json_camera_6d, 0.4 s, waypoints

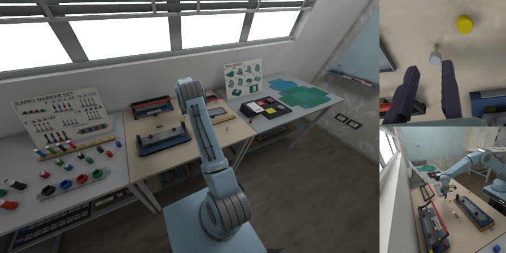R -46 -99 938, 0 69 72, -92 28 -27, 29. Head -23 46. Camera 669, 0 -70 -72
{"arm": {"position": [-0.046, -0.099, 0.938], "rotation": [0.394, 0.661, -0.638, -0.919, 0.285, -0.272], "gripper": 0.029}, "head": [-0.409, 0.800]}

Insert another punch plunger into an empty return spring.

{"arm": {"position": [-0.045, -0.086, 0.951], "rotation": [0.394, 0.662, -0.638, -0.919, 0.285, -0.271], "gripper": 0.029}, "head": [-0.408, 0.800]}
